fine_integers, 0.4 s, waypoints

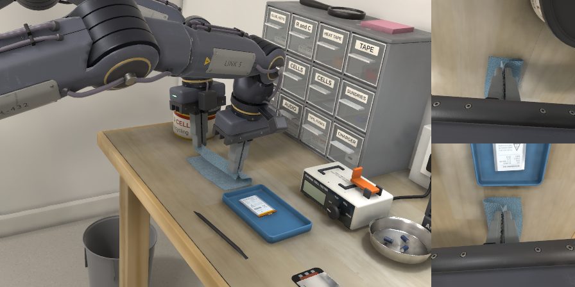R 681 -88 803, 0 15 -99, -99 -11 -2, 2. L 667 35 804, 4 -14 -99, 99 11 2, 2. Camera 199 -772 1234, 48 77 -42, 86 -50 9
68083,-8795,80317,-22515,20172,1512,249,66654,3451,80379,20145,22412,-1218,215

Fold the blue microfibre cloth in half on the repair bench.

67436,-9113,77717,-22355,20492,1682,419,66280,3207,77779,20429,22278,-1511,16
